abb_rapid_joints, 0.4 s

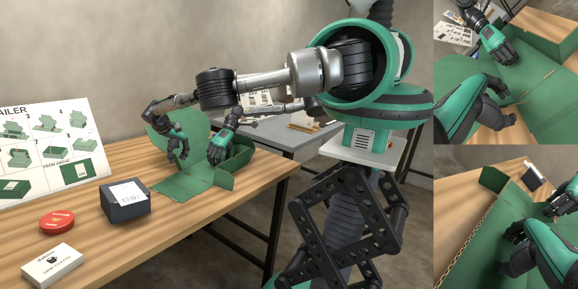R joints 45 18 -58 67 -103 61 117, 479 1 797, 1 0 -100, 0 100 0, 50, tips 15 14 124, 21 79 125, 4 80 125, -13 80 121, -28 82 110. L joints 75 32 -98 49 131 -62 -96, 557 189 852, 5 0 -100, 7 100 0, 39, tips 15 -20 125, 24 -74 125, 6 -74 125, -10 -41 66, -22 -39 60. Torso joints 332. Base. Camera -142 920 1308, 54 -76 -36, -80 -60 6
T_ROB_R: MoveAbsJ [45.0,18.1,-57.8,66.6,-103.3,61.3,117.4], vmax, fine, tool0;
T_ROB_R: g_MoveTo 50.3;
T_ROB_R: Set_thumb [15.1,14.2,124.4];
T_ROB_R: Set_index [21.0,79.3,125.4];
T_ROB_R: Set_middle [3.9,79.8,124.9];
T_ROB_R: Set_ring [-12.5,79.7,121.4];
T_ROB_R: Set_little [-27.8,81.6,109.5];
T_ROB_L: MoveAbsJ [75.4,32.4,-98.4,48.6,131.2,-61.9,-95.7], vmax, fine, tool0;
T_ROB_L: g_MoveTo 38.6;
T_ROB_L: Set_thumb [15.0,-20.1,124.8];
T_ROB_L: Set_index [23.7,-73.8,125.4];
T_ROB_L: Set_middle [6.3,-73.7,125.1];
T_ROB_L: Set_ring [-9.7,-40.6,66.0];
T_ROB_L: Set_little [-21.6,-39.1,59.7];
Set_torso [332.4];
Set_base [0.0,0.0,0.0];

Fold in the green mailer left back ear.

T_ROB_R: MoveAbsJ [44.4,17.7,-57.9,65.1,-103.0,60.7,116.0], vmax, fine, tool0;
T_ROB_R: g_MoveTo 49.3;
T_ROB_R: Set_thumb [15.8,15.3,124.7];
T_ROB_R: Set_index [21.0,79.5,125.6];
T_ROB_R: Set_middle [3.9,80.0,125.0];
T_ROB_R: Set_ring [-12.2,79.5,121.2];
T_ROB_R: Set_little [-27.7,81.7,109.5];
T_ROB_L: MoveAbsJ [75.5,32.4,-98.4,49.2,131.0,-61.5,-95.0], vmax, fine, tool0;
T_ROB_L: g_MoveTo 23.8;
T_ROB_L: Set_thumb [15.1,-28.1,123.8];
T_ROB_L: Set_index [23.7,-65.4,125.4];
T_ROB_L: Set_middle [6.3,-65.3,125.1];
T_ROB_L: Set_ring [-9.8,-40.9,66.1];
T_ROB_L: Set_little [-21.2,-39.8,59.7];
